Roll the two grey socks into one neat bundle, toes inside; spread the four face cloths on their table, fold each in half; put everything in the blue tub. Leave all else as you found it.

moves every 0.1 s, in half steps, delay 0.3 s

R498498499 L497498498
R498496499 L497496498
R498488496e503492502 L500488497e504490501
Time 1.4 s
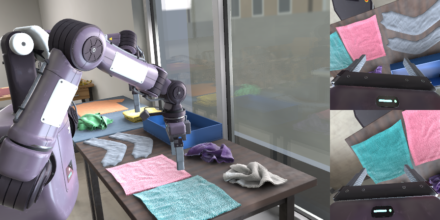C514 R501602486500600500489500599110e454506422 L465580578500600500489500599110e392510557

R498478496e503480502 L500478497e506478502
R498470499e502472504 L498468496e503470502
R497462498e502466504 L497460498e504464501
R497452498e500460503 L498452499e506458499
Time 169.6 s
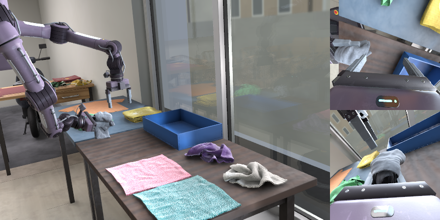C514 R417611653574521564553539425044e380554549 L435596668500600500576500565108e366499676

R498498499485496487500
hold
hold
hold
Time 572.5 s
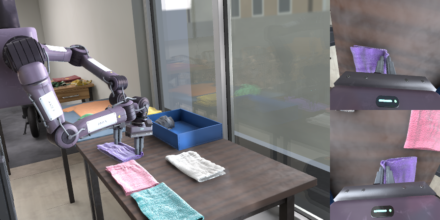C514 R460635590489599491420486442007e400587532 L432635629489599491580514558007e387528670

R487466488507504487500 L487466491508504489500
R489462492508504486500 L490460493508504486500e493474510
R492458494511506485500 L492458494509506484490
R494454495511506485500 L492454494511506485500
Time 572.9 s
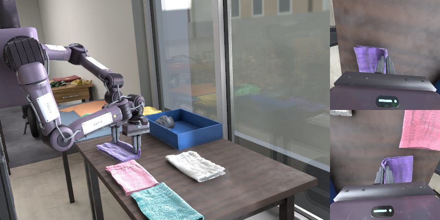C514 R458631588494600496418493443006e396588528 L430631627495600496582507557005e385526673

R494450495509506484500 L492448497511506485500
R496446495509506484500 L495446496509506484500
R498446496509506484500 L498446496509504484500
R504442498508504486500 L507442500509504487500
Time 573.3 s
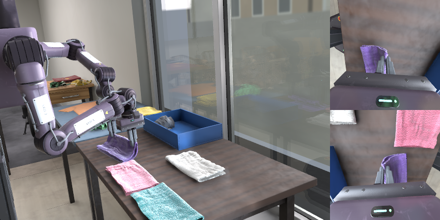C514 R457623587504600502416504446005e392590522 L428623626504600501584496554005e383520675

R512438501507504487500 L518438506508504489500
R524434505508504489500 L535434510508504489500e498452499
R531432508508504489500e537494514 L547432517508504489500e505434489
R537432510507504487500e541490518 L555432520508504489500e504442488
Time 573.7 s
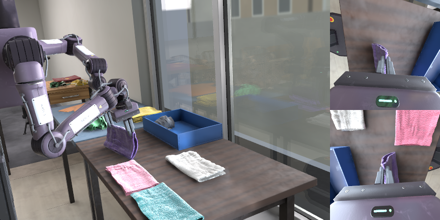C514 R456610586517598509415519450005e393590517 L428610626517598509585481550004e381514677

R542440511507504487500e541490522 L561440522507504487500e501462491
R544454515508506486500e536490521 L564454524508506486500
R546468519508506486500e533490516 L563468526508504486500
R549482521507502490500e531488518 L562480527507502490500
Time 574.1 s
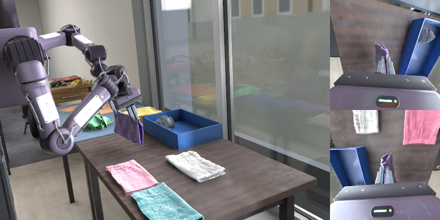C514 R463595588526596513416529454005e400588520 L438595629526596514584471546004e381502676

R554490522505500494500 L563490529505502494500
R560494526502500494500 L566496528502500494500
R565496530502500494500 L568496529502500494500
R571496532505500494500 L571494532503500492500
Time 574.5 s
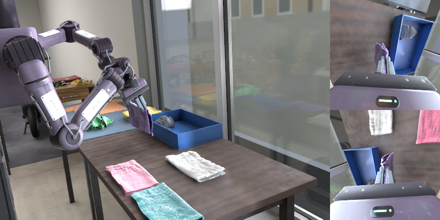C514 R474587592534593517417538458005e407586524 L452587635534592518582462542004e382498674

R574494534505500494500 L570494533503500492500
R574494534503500492500 L568496532504500495500
R573496533503500492500 L568498532504500495500
R570498533505500494500 L566498531503500492500
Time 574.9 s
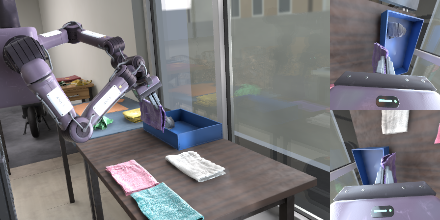C514 R489587599537591519419541459005e415582531 L468587643537591519581458541004e386500671

R565498533505500494500 L564496531503500492500
R562500530503500492500 L562500530503500492500
R562504530503500492500 L560504529503500492500
R562510530503500492500 L560510529505500494500
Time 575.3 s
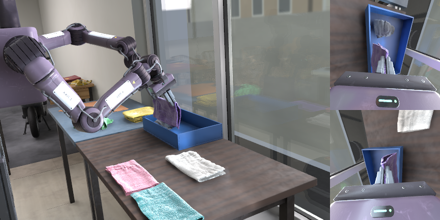C514 R505587607540589520420545460005e424576538 L484587650541589521580455540004e391503666

R557514527505500494500 L556514528505500494500
R546518521505500494500 L545518523503500492500
R534522517503500492500 L534518517503500492500
R520526510502500494500 L520524510
